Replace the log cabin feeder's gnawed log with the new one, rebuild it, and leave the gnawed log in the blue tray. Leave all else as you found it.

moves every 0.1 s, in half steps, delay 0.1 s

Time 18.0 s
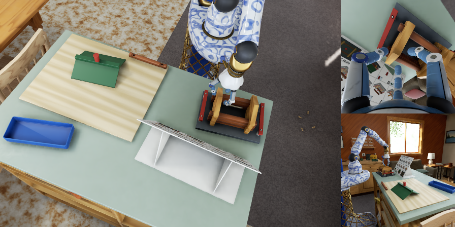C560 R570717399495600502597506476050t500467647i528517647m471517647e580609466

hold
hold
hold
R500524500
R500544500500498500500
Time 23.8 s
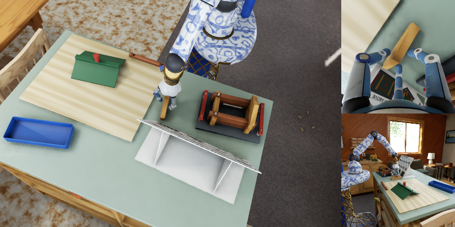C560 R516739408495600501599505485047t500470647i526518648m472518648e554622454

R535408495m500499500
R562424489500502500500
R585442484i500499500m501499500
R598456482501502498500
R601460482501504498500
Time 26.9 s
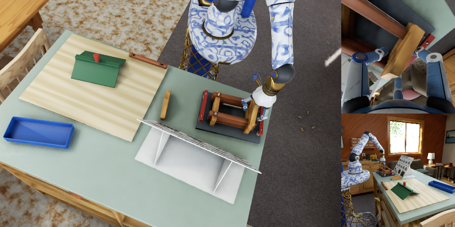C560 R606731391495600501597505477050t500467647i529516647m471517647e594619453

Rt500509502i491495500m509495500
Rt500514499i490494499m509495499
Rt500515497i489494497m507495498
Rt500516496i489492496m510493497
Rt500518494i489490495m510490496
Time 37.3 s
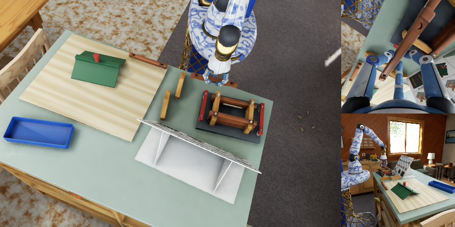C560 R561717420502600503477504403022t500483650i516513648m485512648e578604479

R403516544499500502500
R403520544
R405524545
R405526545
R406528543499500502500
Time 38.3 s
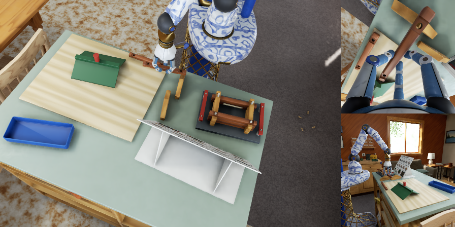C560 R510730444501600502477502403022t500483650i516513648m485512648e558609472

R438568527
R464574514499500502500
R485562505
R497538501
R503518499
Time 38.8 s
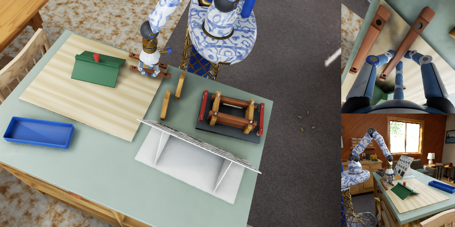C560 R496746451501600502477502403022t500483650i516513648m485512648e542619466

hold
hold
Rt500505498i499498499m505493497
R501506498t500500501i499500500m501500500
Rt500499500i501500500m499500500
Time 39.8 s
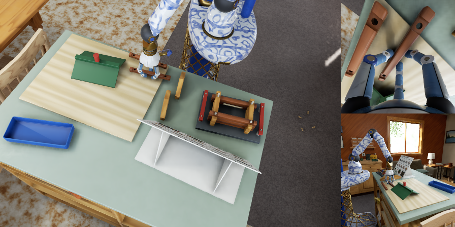C560 R496747450500600501477501403030t500478650i519515648m482514648e541620465

R513442485t500488497i512504499m487504499
R530430476t500493498i507502499m492503499
R553438459t500498499i503500499m497501499
R574452443i499499499m501499500
R586462434503500499500e566478501
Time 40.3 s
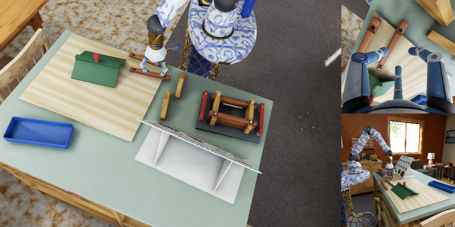C560 R504731442500600501477501403052t500466646i529517647m470518646e552612469

R588466435e561484503
R586470434
R586470434501500498500
R587472432
R589476433501500498500
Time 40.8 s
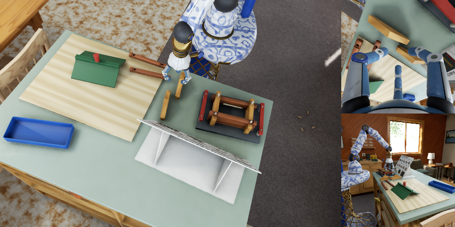C560 R527722424500600502477502403050t500467646i529517646m471517647e567608470

R589478433
R589478433501500498500
R589482433
R589486433
R590492432501500498500
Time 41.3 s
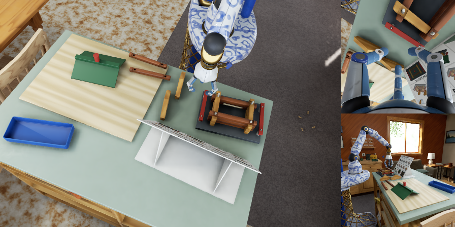C560 R551716406500600504477504403050t500467646i529517646m471517647e576609468

R590496432
R590506432
R589518433499500497500
R582540438
R569560448
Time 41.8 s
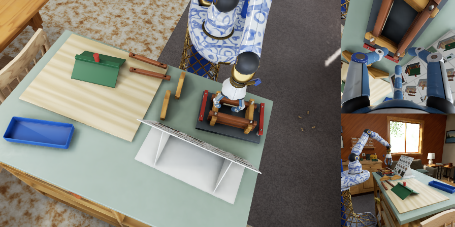C560 R575717388501600505477505403050t500467646i529517646m471517647e585615457

R542570467500502500500
R517570487
R504554500498500499500
R502534508
R500516507
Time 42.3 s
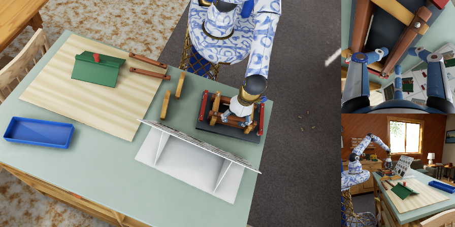C560 R583733382501600506476506403050t500467646i529517646m471517647e590625446

hold
hold
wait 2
Rt500509500i491495500m509495500
Rt500508503i493496501m507495501
Rt500508503i493495501m508495501
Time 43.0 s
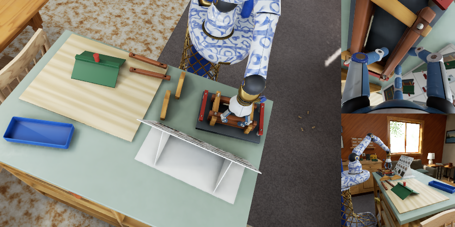C560 R583734383501600505476505403046t500469647i527516646m473516647e590625446

Rt500510502i492495501m508495500
R499502502t500514499i493495501m509494500
Rt500515497i492494500m510493498
Rt500518495i490491497
Rt500521492i488487493
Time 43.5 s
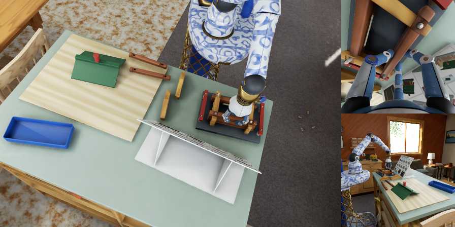C560 R583734383501600505476505403026t500481650i519513650m482513649e590625446

Rt500523489i490485493
Rt500526486i492483493
hold
hold
R501488498t500510495i498493496
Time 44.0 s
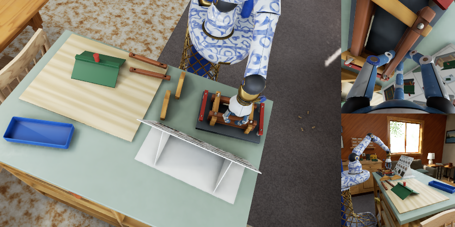C560 R583734383501600505476505403024t500485650i517514649m484515649e590625446

R498468499t500516492i499489496
R495444501t500522488i499485495e501476526
R485430505t500525486i495483494e497470533
R457436519500500500500t500525485i491481492e482466536
R419456532t500525485i491481492
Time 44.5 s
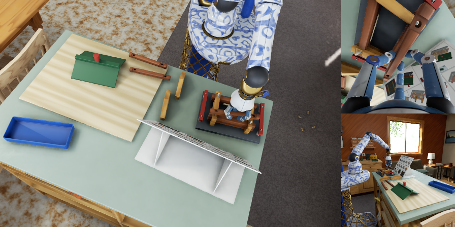C560 R582723383501600505476505403024t500486649i519514648m486517649e589620451

R401476540500502500500
R396488540
R396498540499502502500
R395504541
R394508543
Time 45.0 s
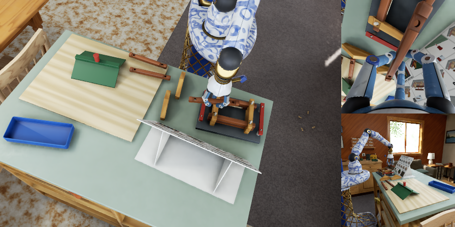C560 R557716393501600504475504403024t500487648i519514648m487519649e579614459

R395510541500502500500
R395514541
R395516541499502502500
R396520540
R398522541499502502500
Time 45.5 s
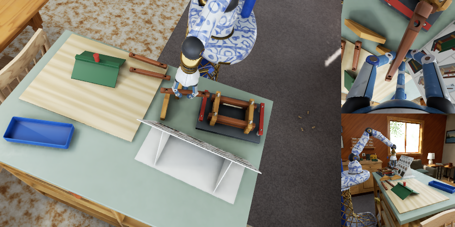C560 R529718405501600503474503404024t500487648i519514648m487519649e568613460

R396526540
R398528541499502502500
R399532539
R402538538497502501500
R407550537
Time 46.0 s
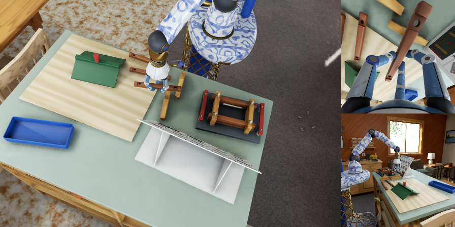C560 R502725416501600502472503404024t500487648i519514648m487519649e554619458

R417562533
R446578522498502503500e456544480
R476586509
R495568501
R500544500
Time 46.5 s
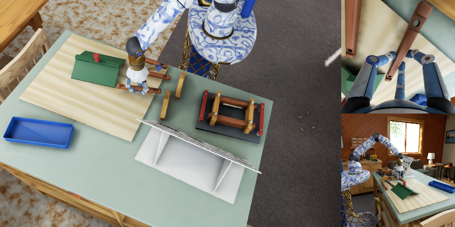C560 R484743423501600501471501404024t500487648i519514648m487519649e540630454

R502522501
hold
R501502498
hold
Rt500504499i490489494m504494498
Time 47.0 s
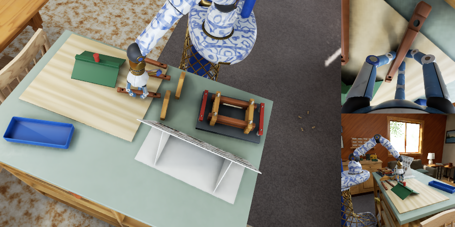C560 R484748423500600501471501404024t500487648i520514648m487519649e538633452

Rt500501500i498495499m501497500
R501502498t500500499i501500500m499500500
Rt500501498i502502500m498501500
R499502497t500500499i502502500m497502500
Rt500499500i503501500m496502500
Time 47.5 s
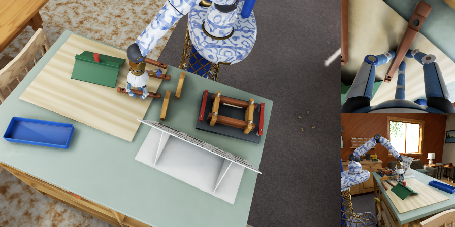C560 R484748423500600501471501404028t500484648i521515648m487520648e538633452

R499498497t500494500i505501500m494501500
R499482495500498500500t500487499i509503499m491498499
R498464492500494500500t500484499i511504499m488498499
R507446492500482500500t500489499i508503499m490498499
R520436493500470500500i503500499m494498499
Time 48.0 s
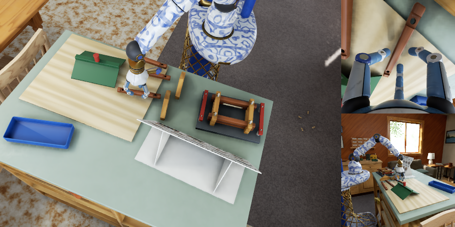C560 R484742421500600501474501403049t500469647i531519647m475519647e539631453

R539434492500464500500i498499499
R553440489502462501500i497498500
R564450486502462501500i497498500
R570460483502462501500
R575468481502462501500
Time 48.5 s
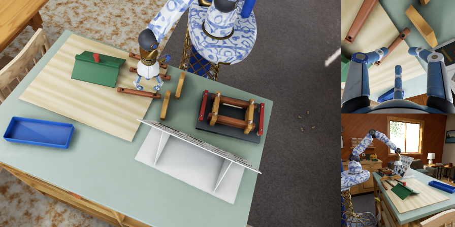C560 R496726418499600500508501400051t500467647i530517647m471517647e549620460

R580476481502462501500
R581482480501460498500
R581488480501460498500
R583492481502462501500
R584494482502462501500
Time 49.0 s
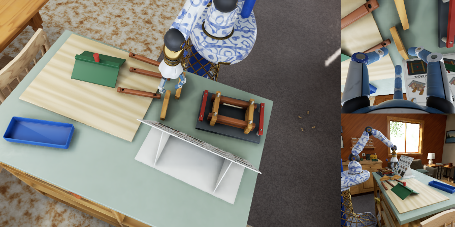C560 R518720413498600500543501410051t500467647i529517646m471517647e559612465

R583496481503462499500
R581500480503462499500
R583504481502462501500
R585508480500462500500
R583510481501462498500
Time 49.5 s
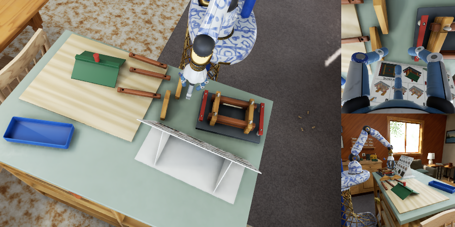C560 R540720407496600501572504431051t500467647i529517646m471517647e567610467

R581512480503462499500
R581516480502462501500
R583522481502462501500
R577530482502462501500
R570538483500464500500
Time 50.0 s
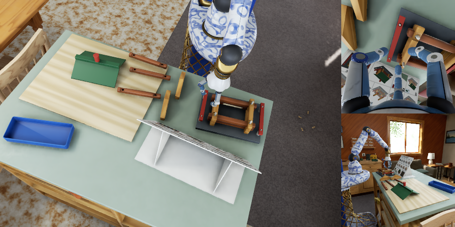C560 R562724402495600502592505461051t500467647i529517646m471517647e573610465

R545548489501474498500e517516471
R519554495501486498500
R500544500
R492530502
R492516502
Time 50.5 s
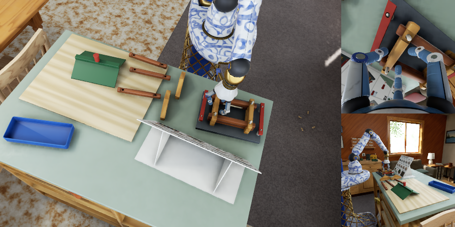C560 R570735400495600502597505476051t500467647i529517646m471517647e576615457

hold
hold
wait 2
Rt500510500i491495500m509494500
Rt500508503i493496501m507495501
Rt500508503i492496501m508495501
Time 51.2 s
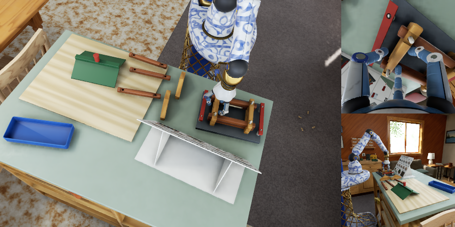C560 R569736400495600501597505476047t500469647i527516647m473516647e576616456

Rt500510501i492495500m509495500
Rt500514498i492495500m509495499
Rt500515497i492494499m510493498
Rt500517496i491492498m510491496
Rt500518494i490489495m511487494
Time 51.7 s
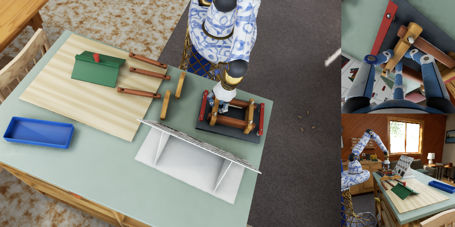C560 R569736400495600501597505476025t500481650i518513649m483513648e576616456

Rt500522491i489485493m510485493
Rt500525487i492484493m506483493
hold
hold
R500488500
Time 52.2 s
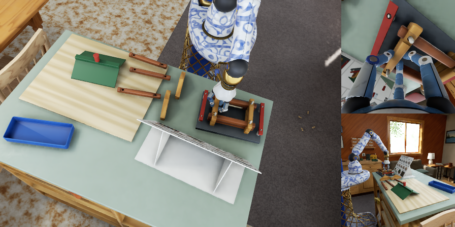C560 R569736400495600501597505476019t500482650i513512648m487512647e576616456

R500468500
R499448502
R492438502
R459452504
R424476505500498500500
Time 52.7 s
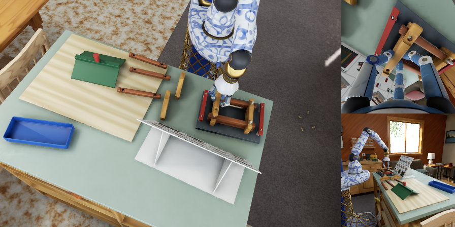C560 R567724400495600501597505476019t500482650i513512648m487512647e576612462

R405514505
R406546506
R414568506500500500500
R423580506
R442588504498500499500
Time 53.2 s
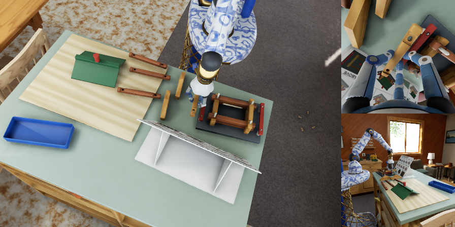C560 R544733402496600501597504477019t500482650i513512648m487512647e566614459

R465590501
R486570501
R497544501
R502520501
hold
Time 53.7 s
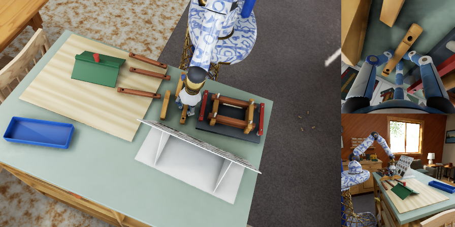C560 R537750402496600501597504477019t500482650i513512647m487512647e558624450

Rt500513495i502495499m497496500
Rt500521490i504492498m495493499
Rt500519491i501497498m498497499
Rt500506498i500497500m499497500
Rt500498501i499498501m501498501
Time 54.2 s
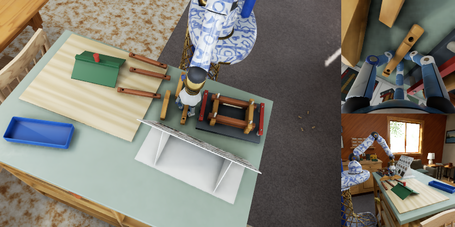C560 R537750403496600501597504477022t500484649i514515647m486515647e558624449

Rt500496501i501497501m500498500
R503502499t500497500i502498500m498498500
Rt500497500i503500500m497500500
R503500499t500495499i506501500m494501500
R505484499t500490496i510502499m490503499
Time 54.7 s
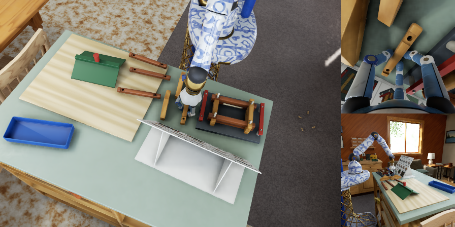C560 R538750402496600501597504477026t500478651i516514648m485514647e558624449

R510464499t500489496i513504499m486504499
R520440498t500491498i511504500m488504500
R534424494t500496499i506502500m493502500
R559428490t500499500i501500500m499500500
R580440489502500501500m501499500
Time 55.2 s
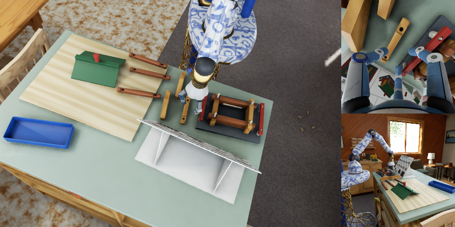C560 R544736401496600500597504477052t500466647i529518647m470518646e563618456

R594452485i499499500
R597460484
R601470484m500499500
R602476483
R605482482
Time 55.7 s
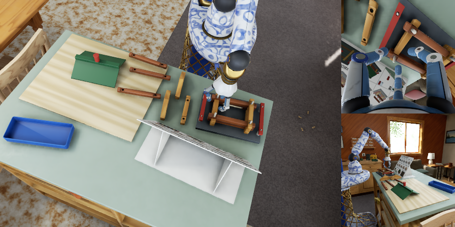C560 R569724397495600501597505477050t500466647i528517647m471517646e574612461

R607488483
R607496483e547508490
R605506482500502500500
R597526484
R584546486
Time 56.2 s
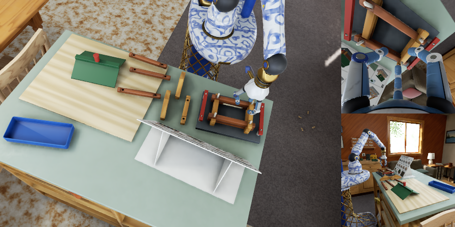C560 R598722392495600501597506476050t500467647i528517647m471516646e586614458

R551558492
R517558498
R497544501
R492530502
R494516503
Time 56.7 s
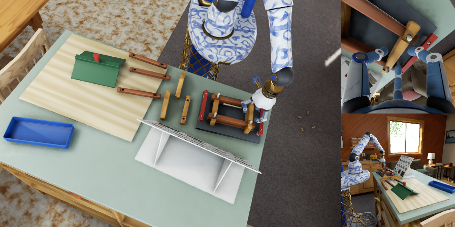C560 R606735391495600501597506476050t500467647i528517647m471516646e592621451

hold
hold
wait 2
Rt500510500i491495500m509495500
Rt500508503i492495501m507496502
Rt500508503i492495500m508496501
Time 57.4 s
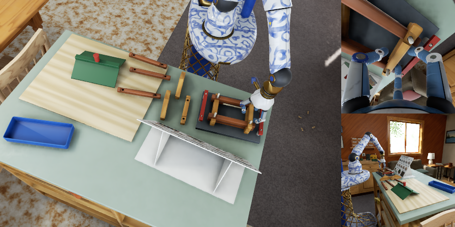C560 R605736391495600501597505476046t500469647i527516647m473516647e592621450

Rt500510501i491494499m509495499
Rt500514498i491493498m510494498
Rt500515497i491493498m509493498
Rt500517495i491491497m509492497
Rt500519494i491489496m509489497
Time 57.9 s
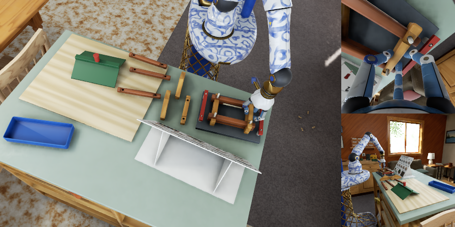C560 R606736391495600501597505476024t500481650i517512648m483512648e592621450

Rt500522491i490485493m509486494
Rt500525488i491483493m509483493
Rt500526486i492482493m506482493
hold
R500500500
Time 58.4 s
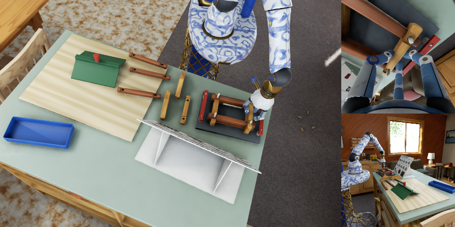C560 R605736391495600501597505476022t500482650i516512648m485512648e592621450

R500488500
R500470500
R498450499
R493436500
R472426505
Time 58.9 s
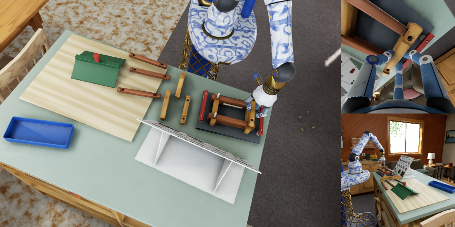C560 R605728391495600501597505476022t500482650i516512648m484512648e591619453

R446422510
R419436513
R402458513
R394476513
R392486516
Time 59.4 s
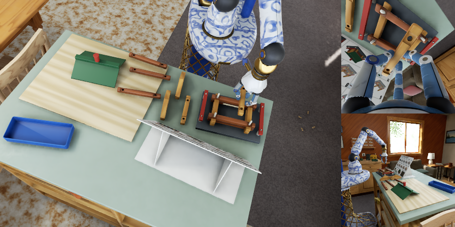C560 R586711394495600501597505476022t500482650i516512648m484512648e583611464

R390494515
R390500515
R389506512
R389510512
R389516512
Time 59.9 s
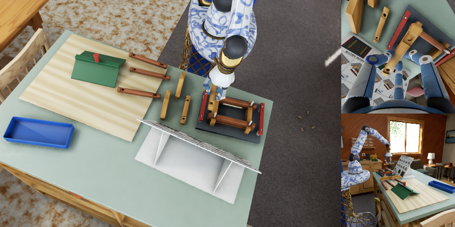C560 R557710398496600501597504476022t500482650i516512648m484512648e573609468

R390518511
R391522509
R391526509500498500500
R392528507
R392530507
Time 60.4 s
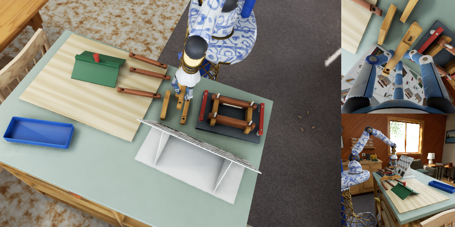C560 R527715401496600501597504477022t500482650i516512648m484512648e562612464

R396536505
R395540502
R397546498
R401550496e447550472
R407560488e448558470
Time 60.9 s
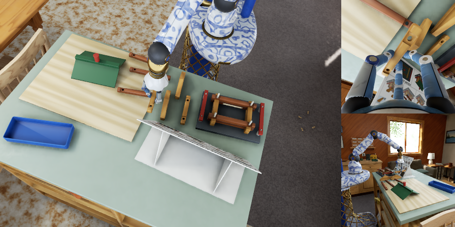C560 R499726402497600502597504477022t500482650i516512648m484512648e547622457

R419570481497500501500e446568469
R442578476
R468580475
R488564481
R498542492
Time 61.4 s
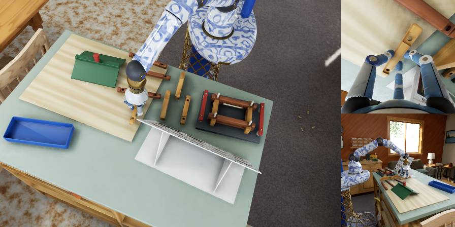C560 R483744397497600501597503478022t500482650i516512648m484512648e534641449

R501520498
hold
hold
R503504499t500508497i499497499m501497499
Rt500503499i500499500m500499500
Rt500500499i501500500m499500500
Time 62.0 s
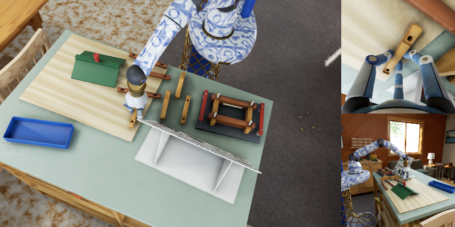C560 R483748396496600501597504477024t500481650i516513648m484513648e533644447

R504504498t500499500i501500500m499500500
Rt500499500i502500500m498500500
R505500499500502500500t500499500i503501500m497501500
R507484500t500495498i505502499m495502499
R510464499500506500500t500491497i508503499m492503499
R518442497500518500500t500489497i511504499m489504499
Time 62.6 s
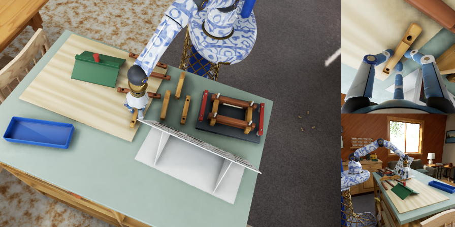C560 R484747396496600501597504477030t500478650i519514648m481514648e534642447

R530428496500530500500t500491498i510503499m490504499
R548432493501536498500t500496499i505501499m495501499
R565442491501538498500i501500500m499500500
R578454489501538498500i499499500
R585464489501538498500
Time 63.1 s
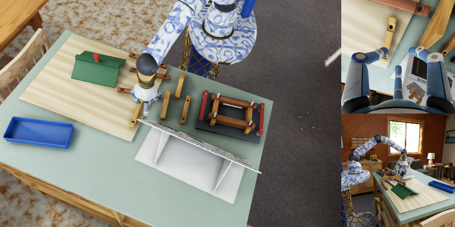C560 R494730394496600501588504452052t500466647i530517647m471517647e544631450

R590476487501538498500
R592482488501538498500
R592488488501538498500
R592492488501538498500
R593496487501538498500
